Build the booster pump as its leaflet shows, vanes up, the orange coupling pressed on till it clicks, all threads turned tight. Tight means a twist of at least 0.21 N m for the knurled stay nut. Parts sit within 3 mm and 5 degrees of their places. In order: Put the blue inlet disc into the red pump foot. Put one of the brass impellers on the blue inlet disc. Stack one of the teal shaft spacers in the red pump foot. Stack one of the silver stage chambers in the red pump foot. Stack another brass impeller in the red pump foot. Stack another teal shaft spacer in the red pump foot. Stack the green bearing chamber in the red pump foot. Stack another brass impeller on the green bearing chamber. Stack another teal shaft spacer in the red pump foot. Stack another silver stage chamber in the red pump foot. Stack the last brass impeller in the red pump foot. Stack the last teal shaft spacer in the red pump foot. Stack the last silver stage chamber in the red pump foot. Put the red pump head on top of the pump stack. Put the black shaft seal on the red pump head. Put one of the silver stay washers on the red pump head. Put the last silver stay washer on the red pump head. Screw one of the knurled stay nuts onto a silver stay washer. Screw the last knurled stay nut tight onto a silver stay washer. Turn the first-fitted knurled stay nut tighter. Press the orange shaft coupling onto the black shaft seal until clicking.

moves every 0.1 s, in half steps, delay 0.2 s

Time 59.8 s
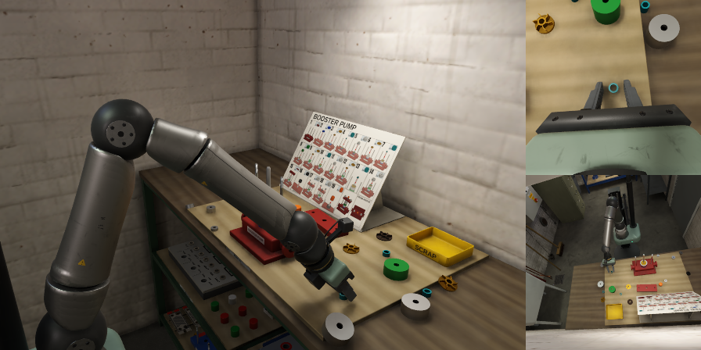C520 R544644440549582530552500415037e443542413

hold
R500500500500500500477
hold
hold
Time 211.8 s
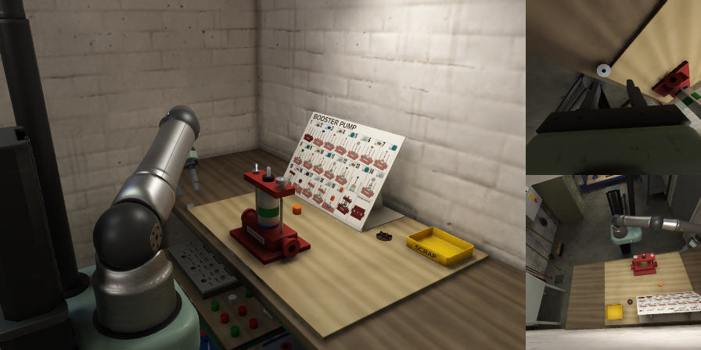C520 R438636562526587458592465485048e449564503

R500536500507500507500
R500530500505500503500
R500522500
hold
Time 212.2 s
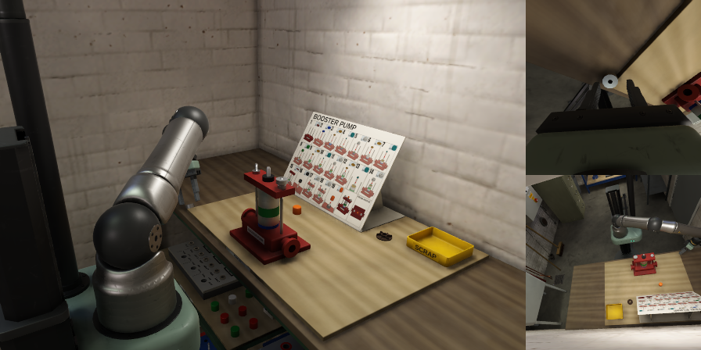C520 R438644562522590464594470483048e453563502

R500504502
R500500500500500500460
R500500500500500500460
R500498500500500500460
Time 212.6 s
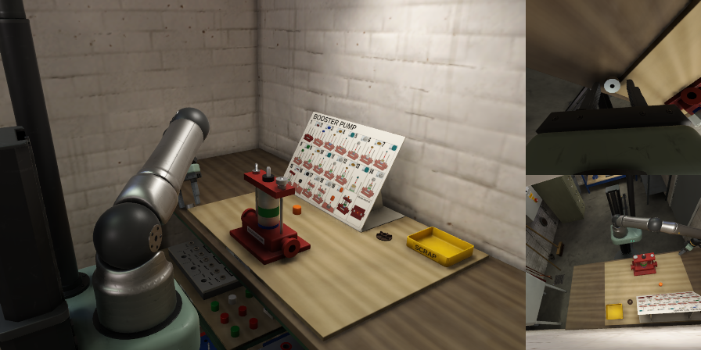C520 R438646562522591464594470483040e453564502

R502500500
hold
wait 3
R500486500
R502468498500496502500
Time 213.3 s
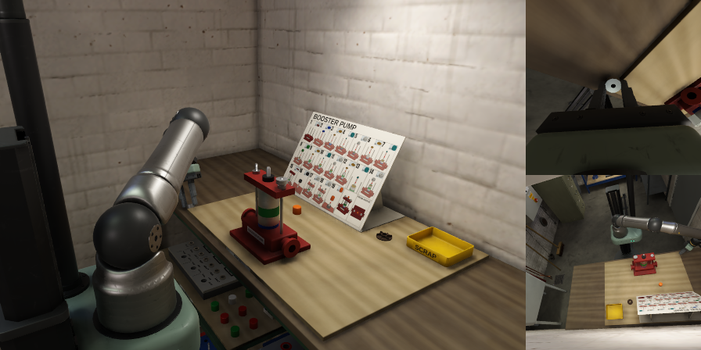C520 R438646562522591464594470483027e453564502

R513446491502480502500
R528430484505460503500
R540434476505438505500e552416451
R549446468505420507500
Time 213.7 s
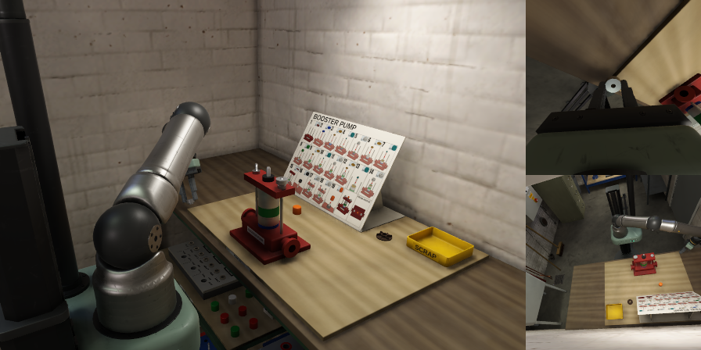C520 R440637561525591468596471493027e456553498

R552452465504414509500
R550452466504414511500
R550454466502412512500e569434413
R548454462500412510500e570446411
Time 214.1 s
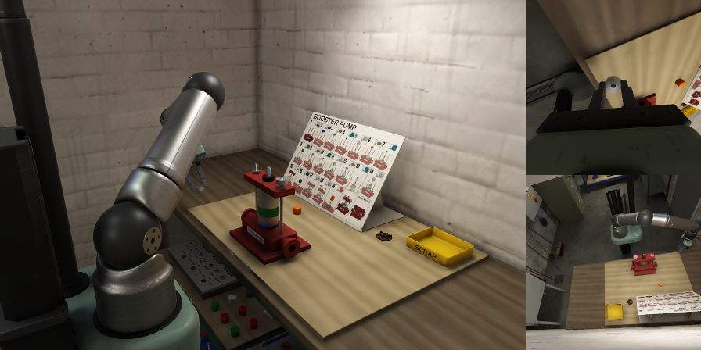C520 R451625554532594490584476548027e470534482

R548454462498412511500e568456409
R546454463496412511500e568470409
R545456461494412509500e569484413
R547456460491412508500e570498417
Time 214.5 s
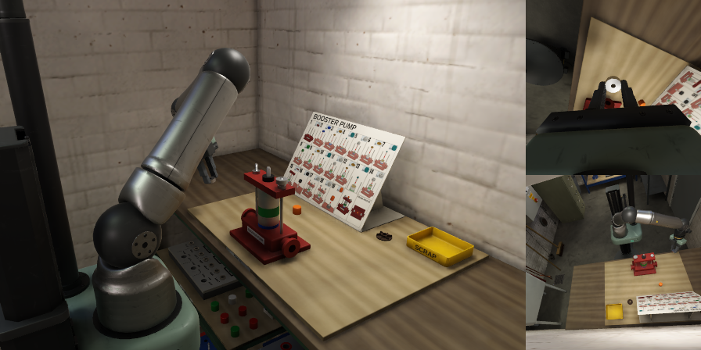C520 R461615545524597510536482591027e486524461

R547454458491412508500e571514423
R547456458489410506500e570526431
R549456456489410504500e564532441
R549456456488410502500e556536451
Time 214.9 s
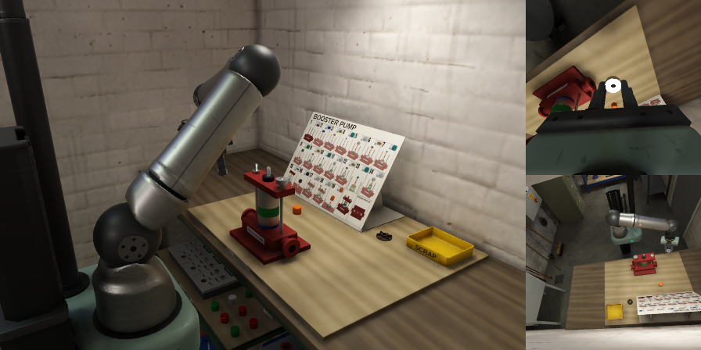C520 R472604536508598516471487595027e501526444

R549454456488410500500e547538460
R549454456487410498500e539534468
R550456456489412496500e531530472
R550458456491414494500e526526477
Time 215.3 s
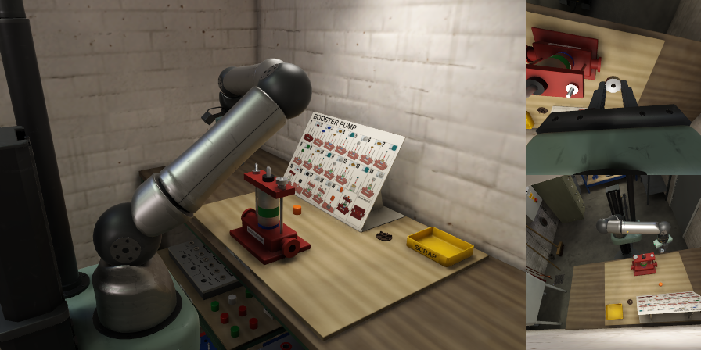C520 R482594526498600509417494555027e512534434

R542470463491426494500
R531484472493442495500
R519504484497466496500
R509520492500486498500
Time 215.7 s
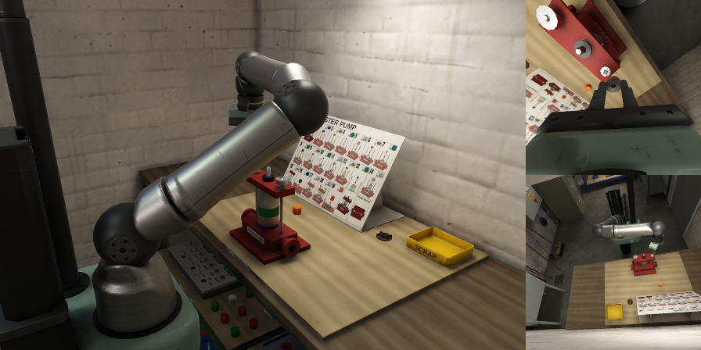C520 R492586517499600501400499498027e517538429

R502518500
R500508500
hold
hold
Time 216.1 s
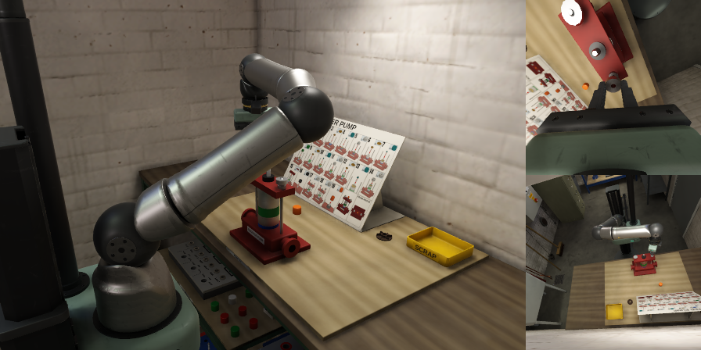C520 R494589515500600500401500487027e518540428

R500500500500498500500
hold
hold
R500508500
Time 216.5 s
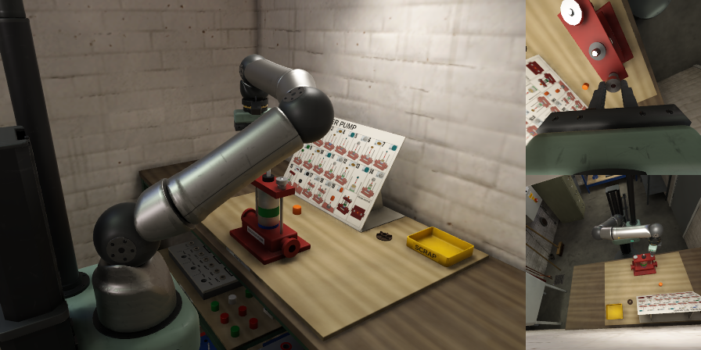C520 R494589515500600500401500486027e518540428

R500516500498498500500
R500520502500496500500
R500526502500494500500
R500534502
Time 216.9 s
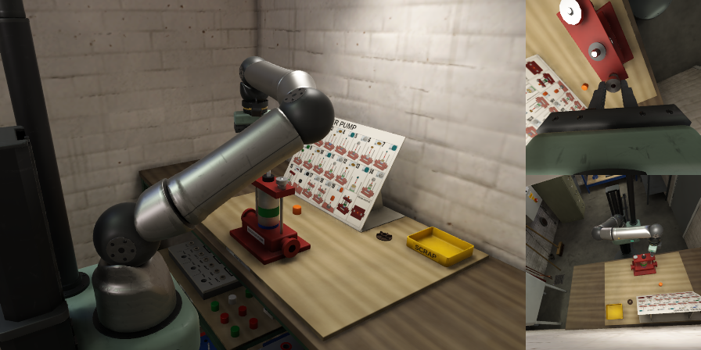C520 R494590515500600500401500485027e518541429

R500540502498496500500
hold
hold
hold
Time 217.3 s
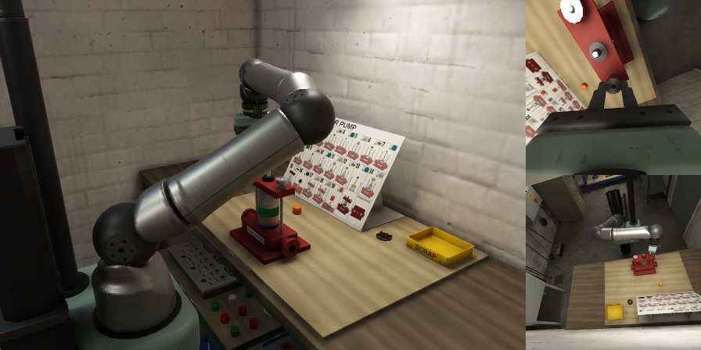C520 R494592515500600500402500482028e519542429

R501512504
R501498504
R501490504e502504502
R500484500500498500500e501502504
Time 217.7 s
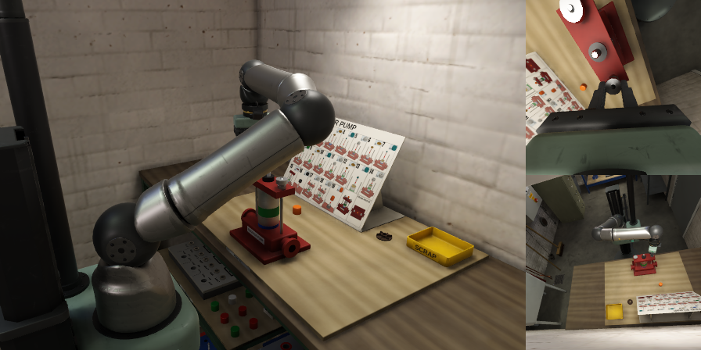C520 R494592516500600499402500482027e518541429

R498486500492498500500
R496490503485500497500
hold
hold
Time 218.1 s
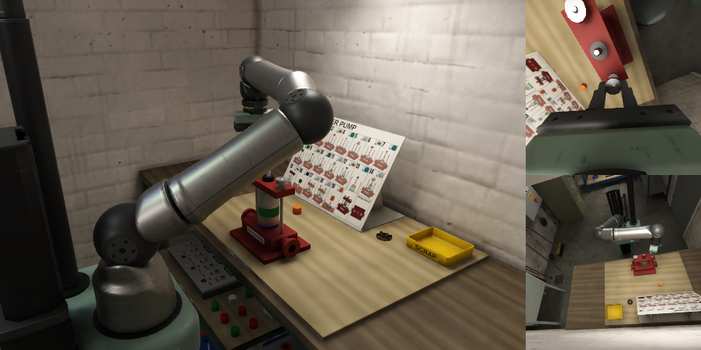C520 R494589516501600494402500481027e517541433

hold
hold
hold
R502504500492500500500
R502506500485500497500
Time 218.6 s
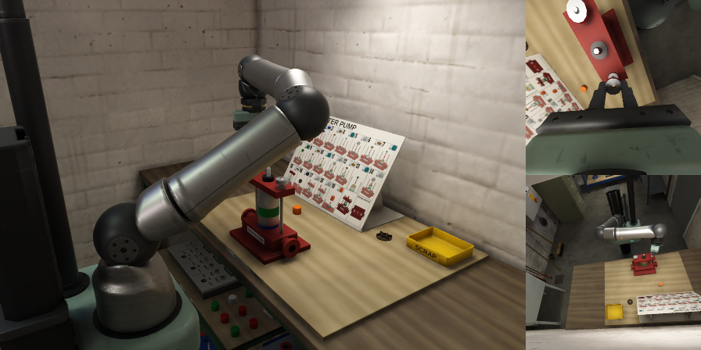C520 R494589516502600493402500481027e517540433

R500506500483500497500
R500506498485500497500
R500504500491500498500
hold
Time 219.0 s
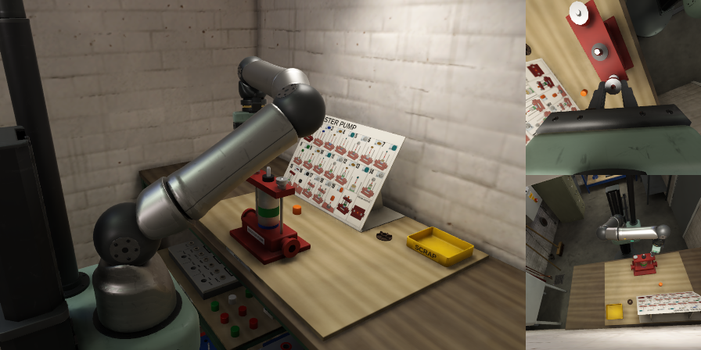C520 R494590516503598483402500482027e515540439

hold
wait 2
R500502500
R500506500
R500508500
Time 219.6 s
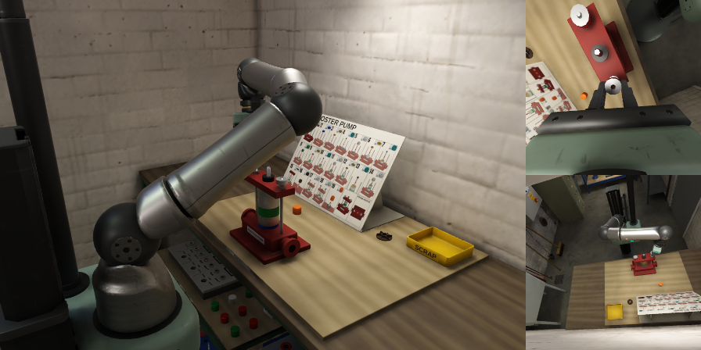C520 R494591516504598480402500482027e514540440

R500508500
R500508500
R500506500
R500504500
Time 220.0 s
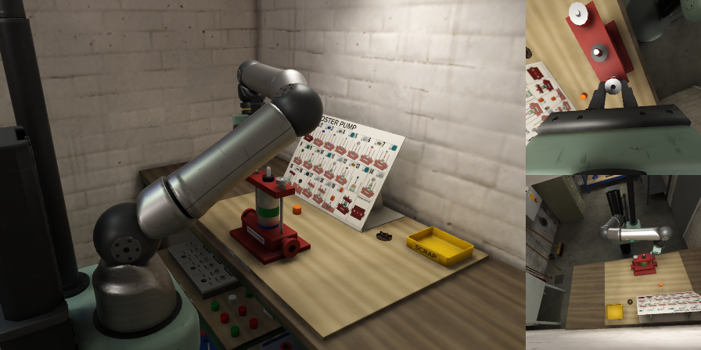C520 R494593516504598480402500482027e515540440

hold
hold
hold
R500506500
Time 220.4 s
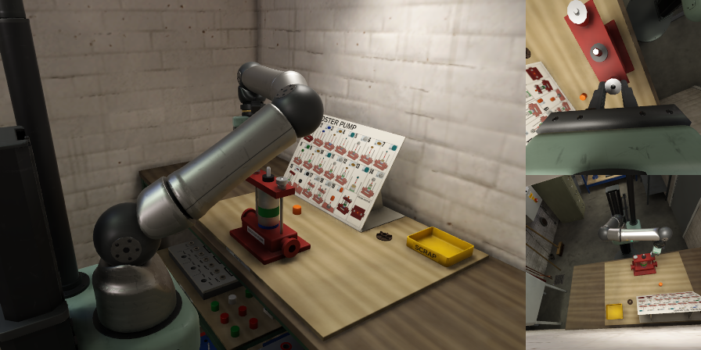C520 R494593516504598480402500482027e515541440

R500514500
R500516498
R500514498
R500508500
R500504500
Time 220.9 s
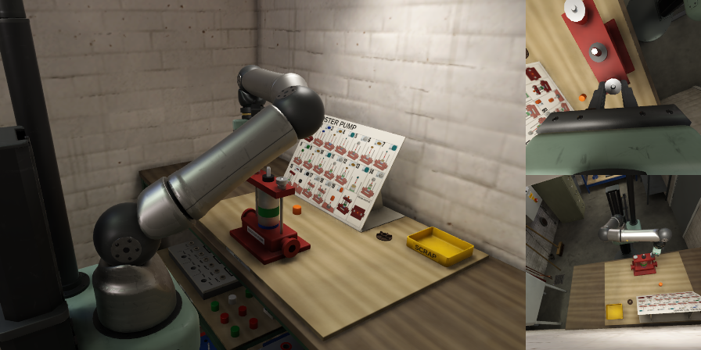C520 R494596515504598480402500481027e516542440

hold
hold
R500502500
R500500500500500500511
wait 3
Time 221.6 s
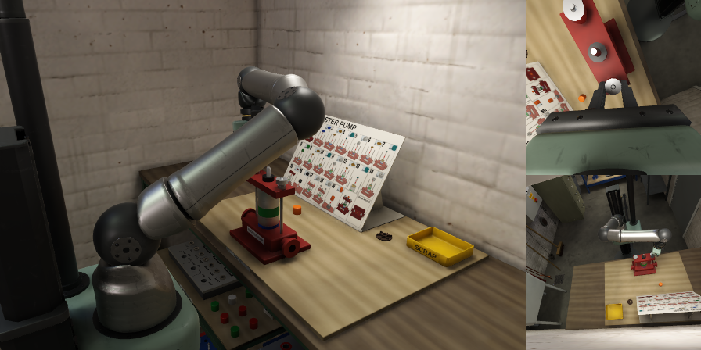C520 R494596516504598481402500481038e516542440

R500500500502500500500
R500500500511500502500
R500498498521500504500
R501498496525500505500
R502498498523500506500e520514455
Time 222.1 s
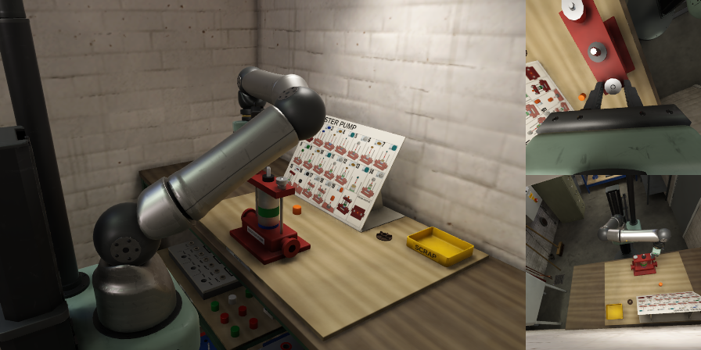C520 R494596516503599486402500481038e517542435

R500498500513500504500
R500500500504500501500
hold
hold
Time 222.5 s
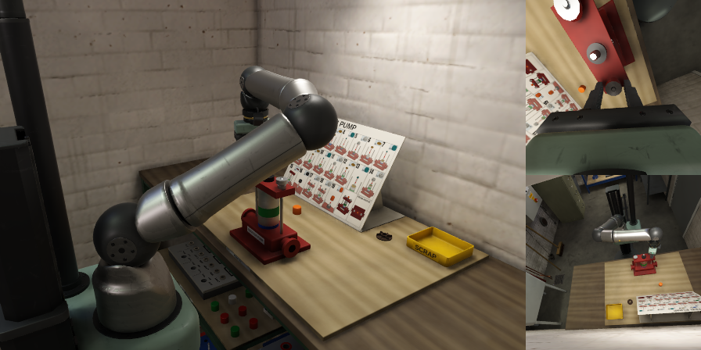C520 R494596515500600500402500481038e520544429

R500500500500500500462
hold
hold
hold
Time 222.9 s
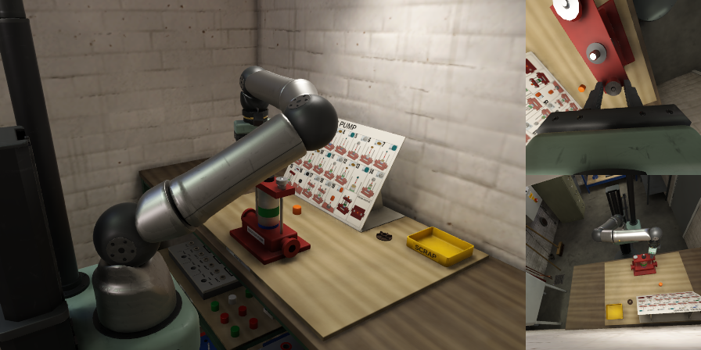C520 R494596515500600500402500481027e520544429

hold
R500502500
R500504500
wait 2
R500504500500546500500
R500504500500592500500
R500504500500608500500e474458493
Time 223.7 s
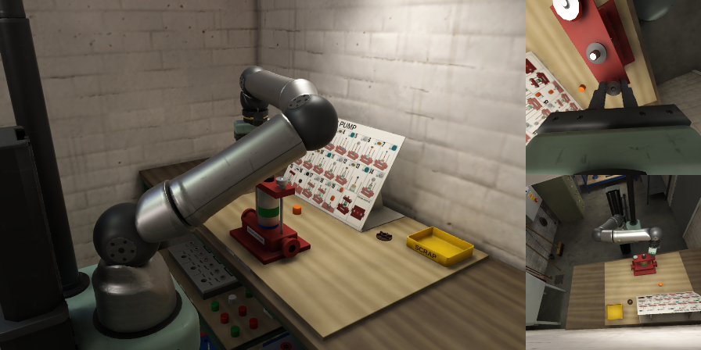C520 R494596515500600500400500495027e519542428

R500504500500610500500
R500504500500610500500
R500504500500608500500e465456497
R500504500500608500500
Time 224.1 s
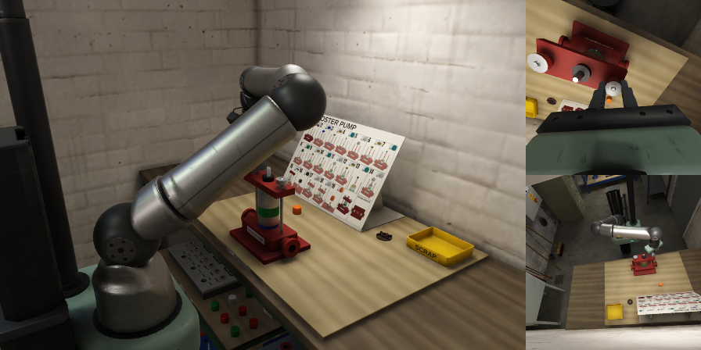C520 R494596515500600500429500570027e512531427

R500504500500610500500
R500504500500610500500
R500504500500610500500e458460502
R500504500500610500500
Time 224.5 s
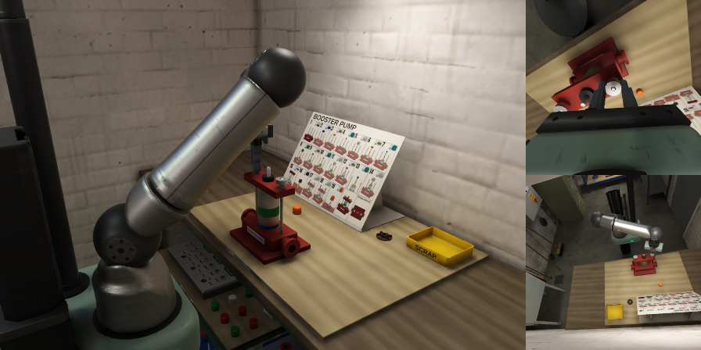C520 R494596515500600500504500600027e502521427

R500504500500608500500
R500504500500608500500
R500504500500610500500e455472509
R500504500500610500500
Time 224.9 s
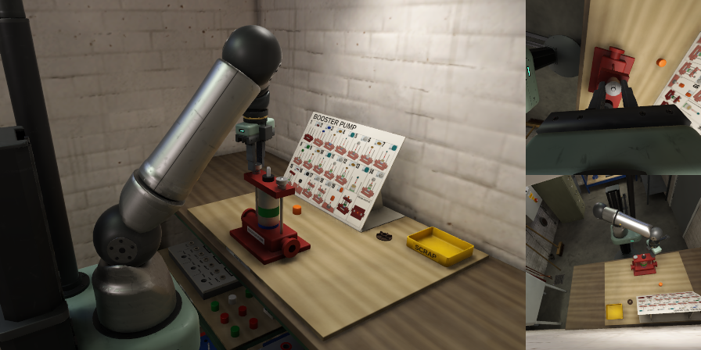C520 R494596515500600500576500565027e492513428

R500504500500608500500
R500504500500608500500
R500504500500608500500e463482511
R500504500500610500500
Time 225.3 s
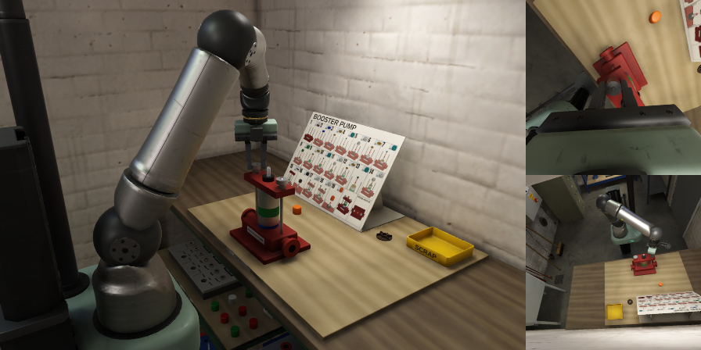C520 R494596515500600500599500487027e482508431

R500504500500610500500
R500504500500608500500
R500504500500608500500e475492509
R500504500500608500500
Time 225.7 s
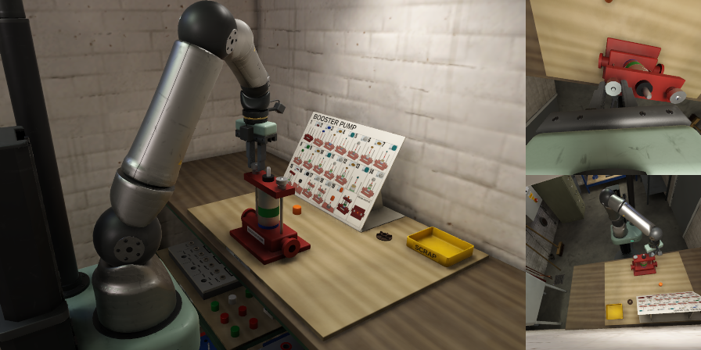C520 R494596515500600500557500418027e474504434

R500504500500610500500
R500504500500610500500
R500504500500608500500
R500504500500608500500e487496507
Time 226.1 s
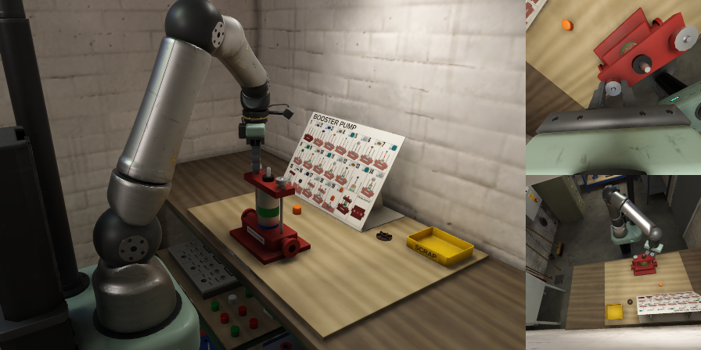C520 R494596515500600500477500403027e469503436

R500504500500608500500
R500504500500608500500
R500504500500608500500
R500504500500608500500
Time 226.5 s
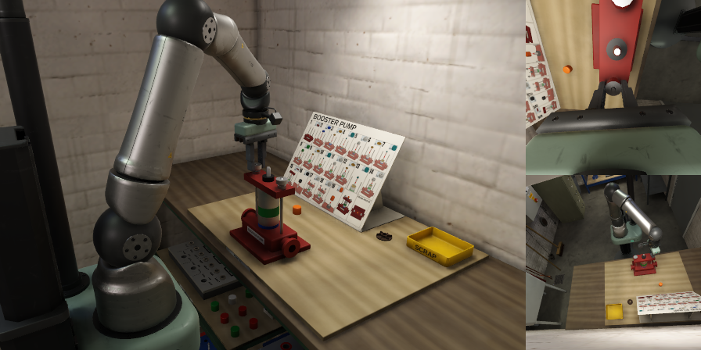C520 R494596515500600500413500451027e466502437

R500504500500602500500
R500504500500564500500
R500504500500522500500
hold
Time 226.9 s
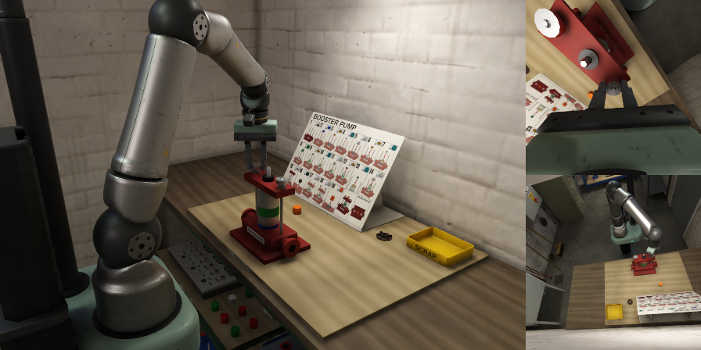C520 R494596515500600500401500516027e462502438

hold
R500504500500500500511
hold
R500502500
hold
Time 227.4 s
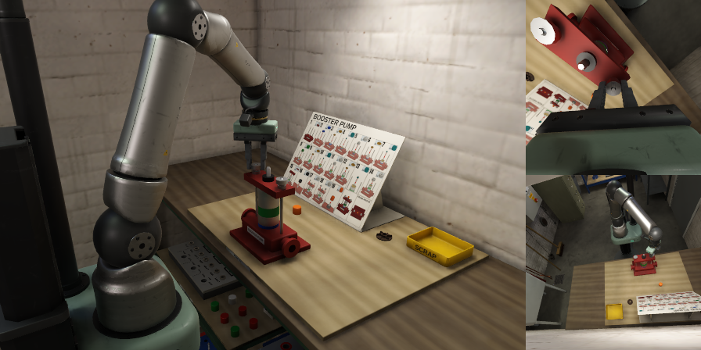C520 R494597515500600500402500518038e463502439

R500500500500474500500
R500500500500430500500e515504493
R500500500500402500500
R502500500500394500500
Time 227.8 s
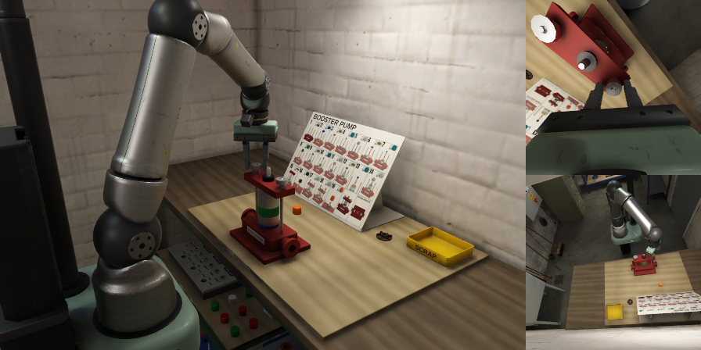C520 R494597515500600500400500502038e464502438

R500500500500392500500
R500500500500392500500
R500500500500394500500
R500500500500392500500e525506491
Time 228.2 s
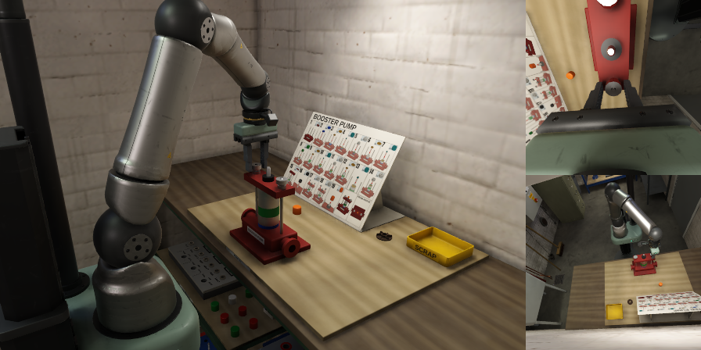C520 R494597515500600500430500429038e467502436

R500500500500392500500
R500502500500394500500
R498500500500392500500
R500500500500392500500e529508490
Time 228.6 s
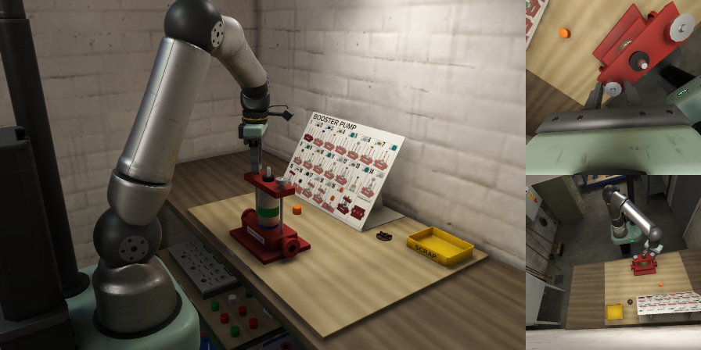C520 R494597515500600500505500400038e472504434

R500500500500394500500
R500502500500392500500
R500500500500392500500
R500500500500394500500e539518488
